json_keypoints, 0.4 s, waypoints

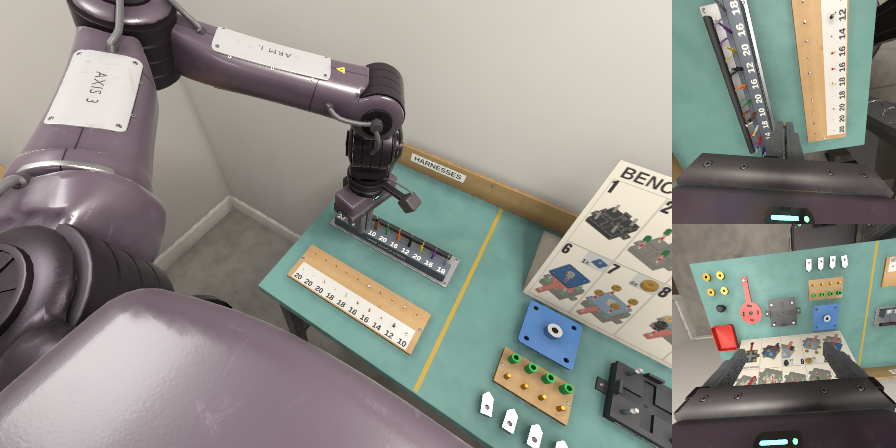R 483 -353 322, 0 0 -100, 0 100 0, 110. L 452 213 112, -1 0 -100, -97 24 1, 3. Base. Head 35 54. Camera 117 41 641, 47 33 -81, 57 -82 0
{"right": {"points": [483.8, -353.0, 441.7, 483.4, -417.9, 321.6, 483.4, -287.9, 321.7]}, "left": {"points": [453.1, 212.5, 231.9, 441.4, 215.4, 112.0, 463.4, 209.9, 111.9]}, "base": [0.0, 0.0, 0.000], "head": [0.610, 0.949]}

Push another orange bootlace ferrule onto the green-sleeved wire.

{"right": {"points": [482.5, -353.3, 441.7, 482.4, -418.2, 321.6, 482.4, -288.2, 321.8]}, "left": {"points": [509.8, 184.2, 230.2, 500.1, 186.7, 110.2, 519.5, 181.8, 110.2]}, "head": [0.608, 0.949]}
